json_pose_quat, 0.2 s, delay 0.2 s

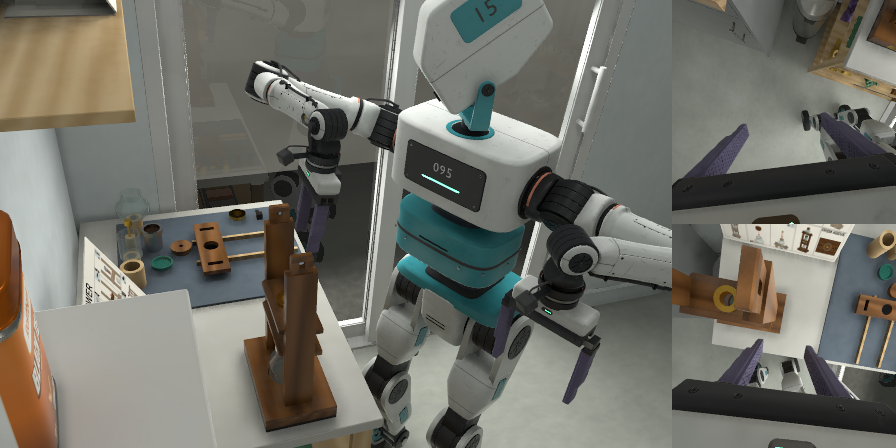R 383 -158 298, 12 -7 -99, -41 -91 2, 72. L 329 369 267, 0 0 -100, 0 -100 0, 128. Base. Camera 1129 647 1042, -60 -58 -54, -72 69 5
{"right": {"position": [0.383, -0.158, 0.298], "rotation": [0.023, 0.975, -0.209, 0.066], "gripper": 0.072}, "left": {"position": [0.329, 0.369, 0.267], "rotation": [0.001, 1.000, 0.000, 0.000], "gripper": 0.128}, "base": [0.000, 0.000, 0.000]}

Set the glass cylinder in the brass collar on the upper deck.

{"right": {"position": [0.386, -0.257, 0.284], "rotation": [0.037, 0.972, -0.217, 0.077]}, "left": {"rotation": [0.000, 1.000, 0.000, 0.000]}}
